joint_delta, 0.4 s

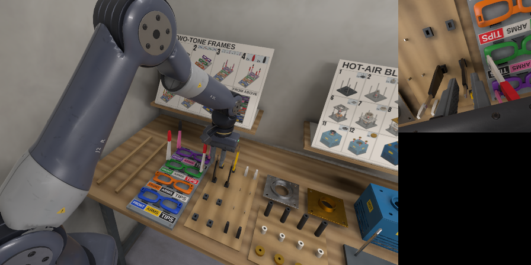R joints 54 45 76 0 59 -20, 361 -414 97, 0 0 -100, 56 83 0, 22. Torso joints 494. Camera -154 -221 568, 81 -19 -55, -18 -98 8

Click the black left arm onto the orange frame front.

R500511505500484500500
